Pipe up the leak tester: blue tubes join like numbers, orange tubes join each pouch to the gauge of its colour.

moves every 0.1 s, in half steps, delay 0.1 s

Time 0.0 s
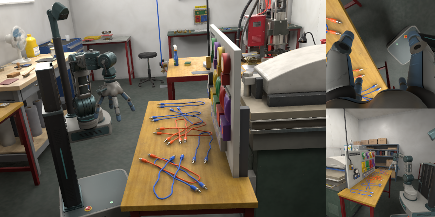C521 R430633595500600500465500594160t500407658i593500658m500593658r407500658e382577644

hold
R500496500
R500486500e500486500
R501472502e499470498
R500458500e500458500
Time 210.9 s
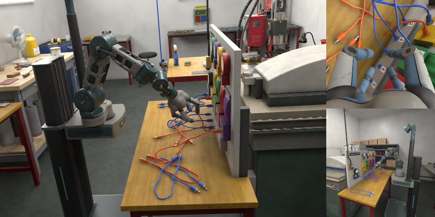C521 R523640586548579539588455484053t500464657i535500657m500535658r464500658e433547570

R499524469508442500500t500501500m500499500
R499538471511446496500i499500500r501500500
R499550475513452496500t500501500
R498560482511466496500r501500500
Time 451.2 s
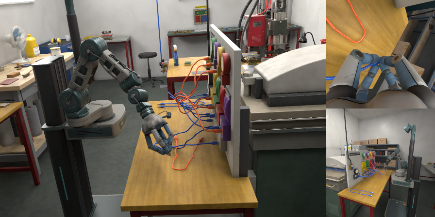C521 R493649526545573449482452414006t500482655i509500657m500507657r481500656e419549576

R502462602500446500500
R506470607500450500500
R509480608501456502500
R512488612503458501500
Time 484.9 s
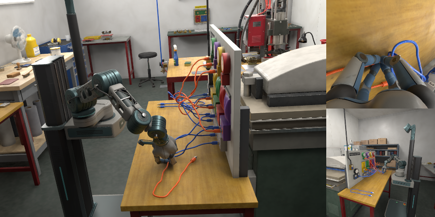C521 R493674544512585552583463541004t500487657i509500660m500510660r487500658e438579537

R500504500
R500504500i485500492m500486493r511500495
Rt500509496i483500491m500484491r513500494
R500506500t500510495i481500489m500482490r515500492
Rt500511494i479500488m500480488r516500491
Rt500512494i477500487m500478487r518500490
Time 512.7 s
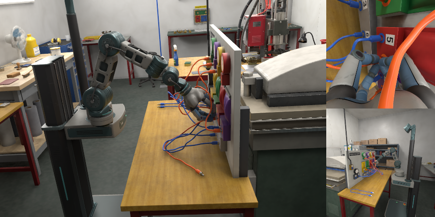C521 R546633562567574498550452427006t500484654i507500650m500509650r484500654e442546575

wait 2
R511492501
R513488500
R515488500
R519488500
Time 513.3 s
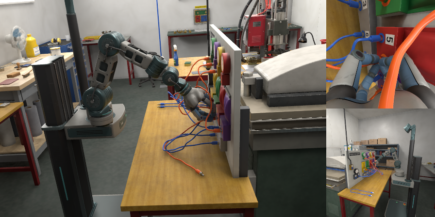C521 R546632562567574498550453427006t500483654i507500650m500509650r484500654e442546575

R521490502
R525492500
R528492502
R530492501
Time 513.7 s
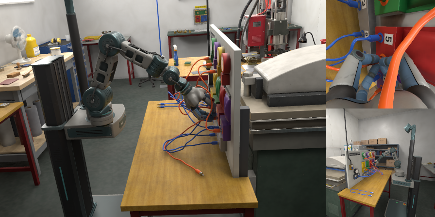C521 R546632562567575498550453427007t500483654i507500650m500509650r484500654e443547575

R534492502
R536492501
hold
hold
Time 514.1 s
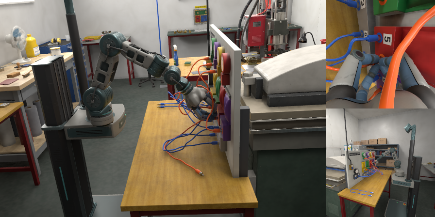C521 R548632562567575498550453427007t500483654i507500650m500509650r484500654e444547575

hold
hold
R515496500
R506498500
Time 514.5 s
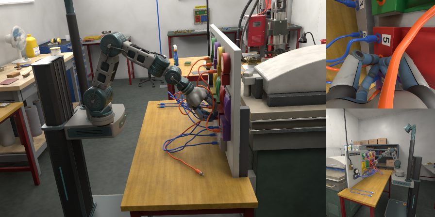C521 R548632562566575498550453427007t500483654i507500650m500509650r484500654e444547575

R502500499
R500500500
R500500500
hold
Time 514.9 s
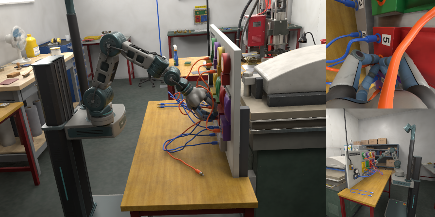C521 R548632562568573498549452427007t500483654i507500650m500509650r484500654e443547575

R500500500
hold
hold
R496500499
R494500500
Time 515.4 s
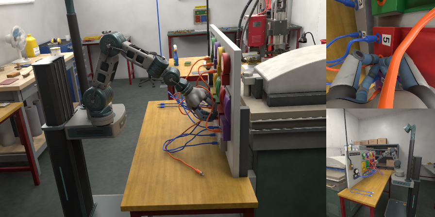C521 R548632562569573498549452427007t500483654i507500650m500509650r484500654e443547575

hold
hold
R498498501500500500500
hold
hold
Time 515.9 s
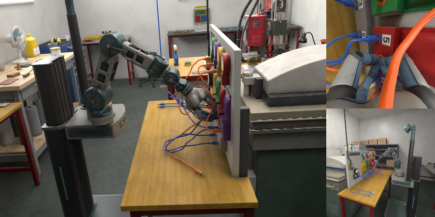C521 R548632562569572498548451427007t500483654i507500650m500509650r484500654e442547574

hold
R500498500
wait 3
R500500500500500500500t500529480i468500471m500467471r541500464
Rt500521488i478500484m500477483r532500478
R494500502t500502499i502500501m500501500r507500496
R477498501498500501500t500490503i519500507m500517506r490500503
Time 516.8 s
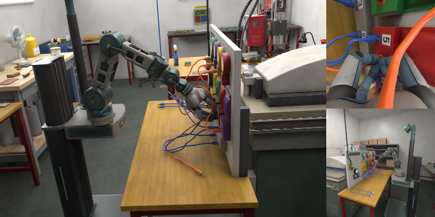C521 R548632562569572498548452427007t500483654i507500650m500509651r484500654e443547574

R454500502t500488504i519500507m500520507r488500504
R426500504t500487504m500520507r486500504
R413498504499502498500t500494501m500515504r492500502
R401500504499504498500t500499500m500510502r498500500
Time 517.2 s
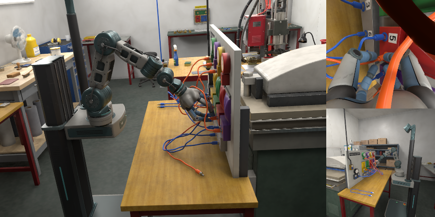C521 R537632563570572497548451427038t500471658i525500657m500528658r473500658e431544575

R392502502499504498500t500502500
R391504498499506498500t500502500i501500500m500502501
R393508492499508498500m500499500e403496505
R399514473500514500500m500497500e415500501
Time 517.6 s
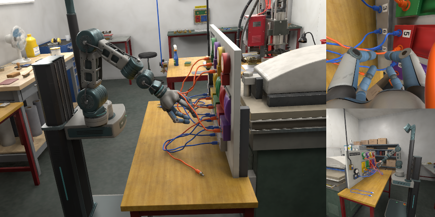C521 R517632563571570495544450426044t500472658i527500658m500535659r472500658e416541577

R407518451501522502500m500495499e434502504
R428522430498530501500m500494499e459502502
R450528413500536500500m500495499e489506497
R472534404500540500500m500497499e519512488
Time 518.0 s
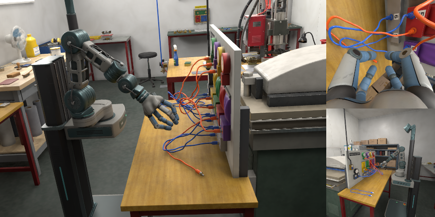C521 R498636553569570484533450420040t500472658i527500658m500531659r472500657e402542578

R490540400500542500500
R513546408498542501500
R537552417497542499500
R561558433497540499500e621540477
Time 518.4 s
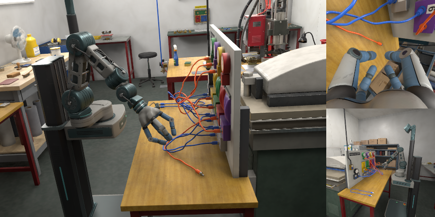C521 R495644532562570465508450414036t500472658i527500658m500528658r472500657e411545574

R576558449497538499500e627552485
R585556465497534499500
R587554477497530499500
R578546488497526499500
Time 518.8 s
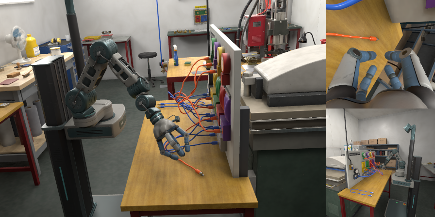C521 R509656520551570449485449415036t500472658i527500658m500528658r472500657e436554570

R562536497497522499500
R545524503499514498500
R531516505500508500500
R516506503500504500500
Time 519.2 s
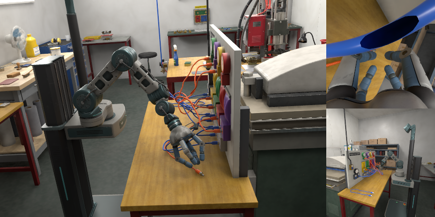C521 R522664518543569441471449419036t500472658i527500658m500528658r472500657e454564572

hold
hold
R500502500t500499500i501500500
R502510499m500501500
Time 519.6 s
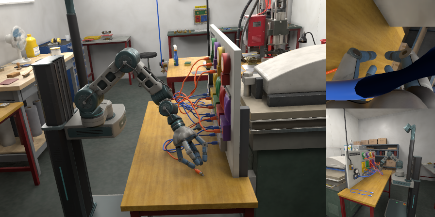C521 R524665518541569441470449420036t500472658i527500658m500528658r472500657e457565572

R502520499
R503526501500502500500
R501528502
R501526502
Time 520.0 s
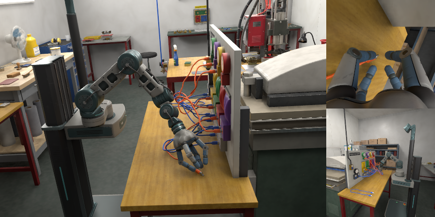C521 R525669518541569440469449420038t500471658i528500658m500529658r472500657e459567572

R497522499
R499512498
R500504500
Rr499500500
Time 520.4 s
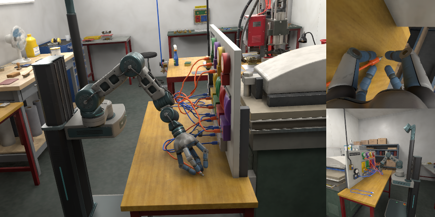C521 R525673518541569440469449420037t500472657i528500658m500529658r472500657e461570572

hold
Rt500501500i499500500m500499500r501500500
R500502500500494500500t500501500
R500504500500490500500t500506500i494500500m500493500r505500500
R497506499500492500500t500512500i487500500m500487500r511500500
R500506500m500487500r511500501
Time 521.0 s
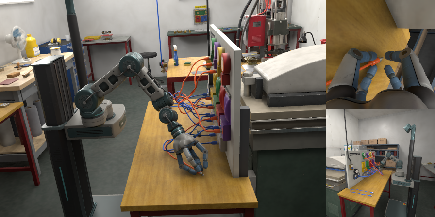C521 R524673519543569442473449419031t500476657i526500658m500526658r475500657e461570571

R503506501t500504497i492500496m500492496r506500497
R502508499t500515489i478500484m500478484r524500484
Rt500527479i464500469m500464468r540500467
Rt500532476i462500464m500462464r545500460
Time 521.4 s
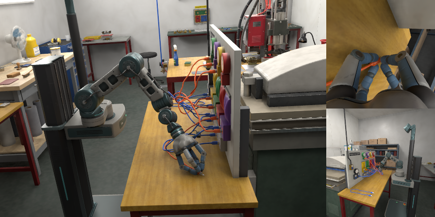C521 R524674518544569442473449419010t500480656i510500652m500510652r480500656e461570571

Rt500531478i467500469m500467469r544500462
Rt500530479i468500470m500468470
Rt500527482i471500475m500471475r540500467
Rt500530480i468500471m500468471r543500462
R501500502
hold
R500498500t500526484i473500477m500473477r539500469
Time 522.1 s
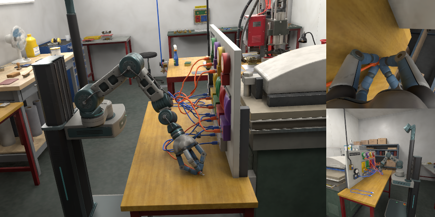C521 R524674518544569442473449418007t500482655i508500650m500508650r481500655e461570571

Rt500521488i479500484m500479484r533500477
Rt500516492i485500490m500485490r526500483
R500498500t500512494i491500494m500491494r520500488
hold
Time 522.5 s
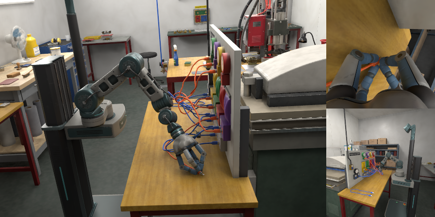C521 R524674519544569442473449418009t500481655i509500651m500509651r481500655e461570571

hold
R489484499500496500500t500512494i491500494m500491494r520500488
R476466497500494500500t500510495i493500496m500493496r518500490
R455446495500490500500t500509496i495500497m500495497r516500491e431454492
